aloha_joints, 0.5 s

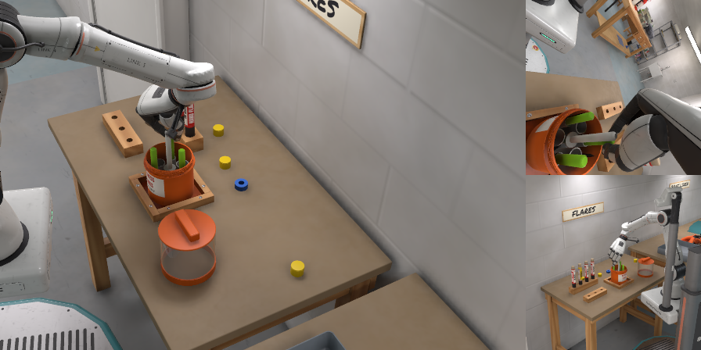R joints -9 13 107 -110 -93 50, 497 226 168, 25 32 -91, -79 62 0, 3, tips 21 49 176, 23 81 178, 9 64 89, -14 61 80, -31 59 72. Torso joints 420. Camera 409 -1142 1192, 18 74 -65, 98 -20 5
[-0.157, 0.227, 1.863, -1.919, -1.616, 0.880, 0.02, 0.021, 0.049, 0.176, 0.023, 0.081, 0.178, 0.009, 0.064, 0.089, -0.014, 0.061, 0.080, -0.031, 0.059, 0.072, 0.420]

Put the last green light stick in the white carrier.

[-0.156, 0.229, 1.872, -1.925, -1.602, 0.865, 0.05, 0.021, 0.046, 0.176, 0.022, 0.084, 0.178, 0.009, 0.064, 0.089, -0.014, 0.061, 0.079, -0.030, 0.059, 0.072, 0.420]
